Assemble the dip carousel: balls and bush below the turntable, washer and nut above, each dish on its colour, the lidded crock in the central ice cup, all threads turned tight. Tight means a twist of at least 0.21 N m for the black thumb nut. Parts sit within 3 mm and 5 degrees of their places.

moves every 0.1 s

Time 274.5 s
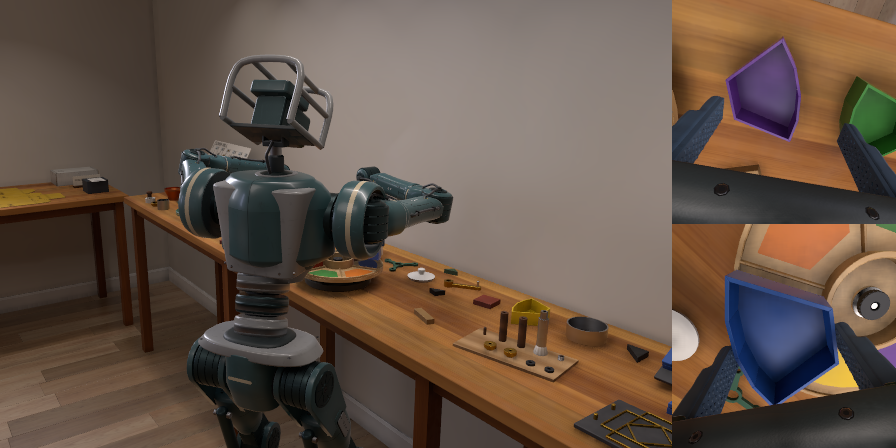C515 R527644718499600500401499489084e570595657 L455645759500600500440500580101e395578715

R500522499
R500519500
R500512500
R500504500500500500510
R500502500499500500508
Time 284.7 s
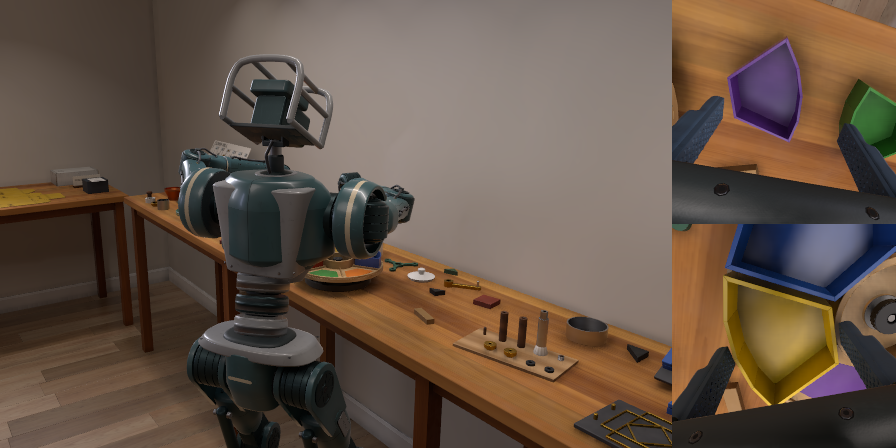C515 R514650737500600500461500408092e546598670 L456645759500600500437500578101e396578715

L512515494500482500500
L512524494500482500500
L508529496500487500500
L504528499500493500500
L501525500e505509502
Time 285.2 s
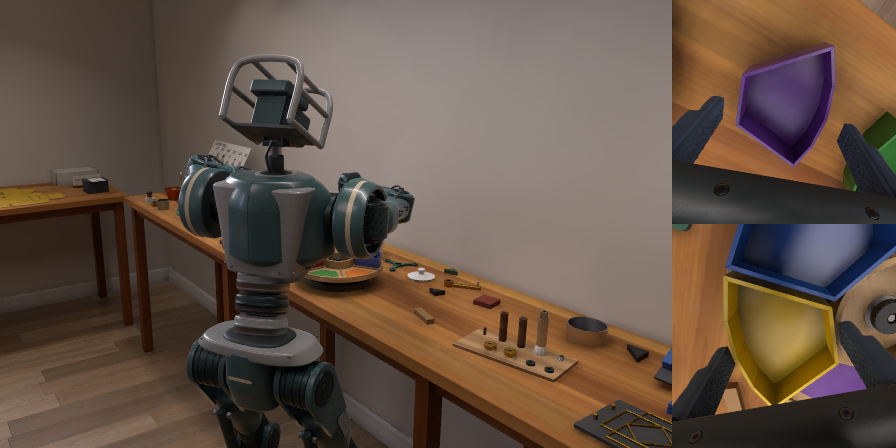C515 R514650737500600500461500408092e546598670 L461657757500600500419500559101e400583717

L499521500e505506502
L500512499
hold
L500500500
hold
L500500500500500500460
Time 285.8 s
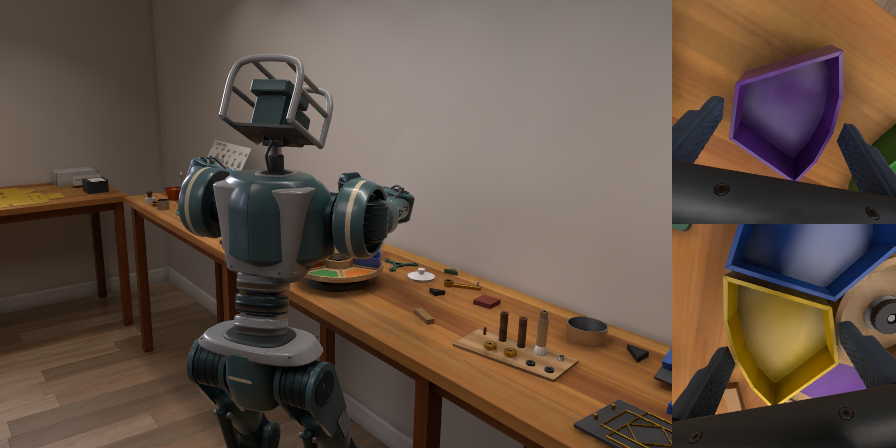C515 R514650737500600500461500408092e546598670 L460663757500600500419500559101e401584717

L500500500500500500460
L500500500500500500460
L500500500500500500460
L500500500500500500490
L500500500500500500490
R500498500500500500517 L500498500500500500490
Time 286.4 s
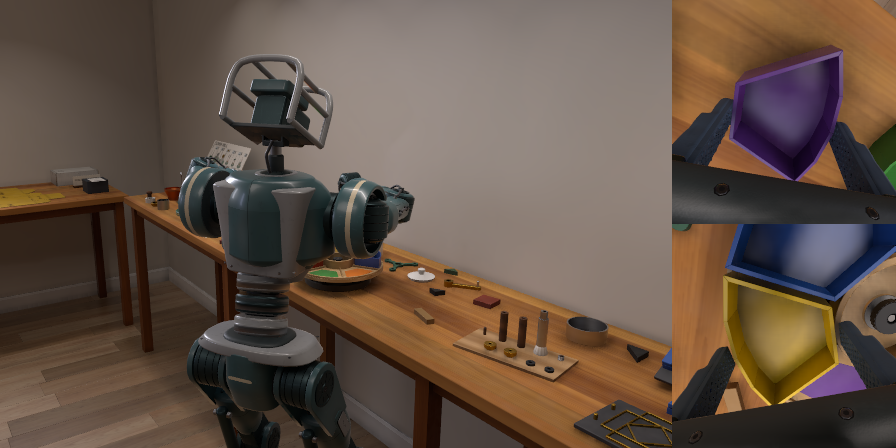C515 R514650737500600500461500408092e546598670 L460663757500600500419500559084e401584717

R500487499 L500489500
R503475497 L500479500
R517472485 L500474500
R532478471 L500476500
R545490461 L500485500
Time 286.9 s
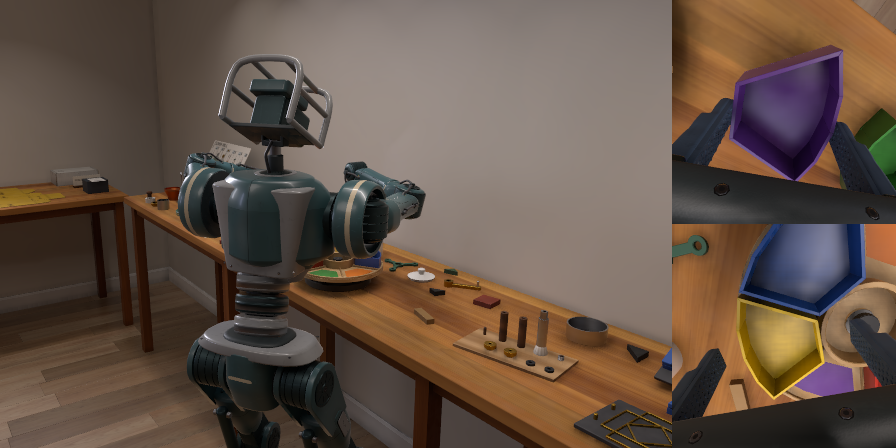C515 R521640732500600500461500408109e556594666 L460653757500600500419500559084e399581717

R550500456
R552506453
R552507452 L500500500
R552507452
R552507453
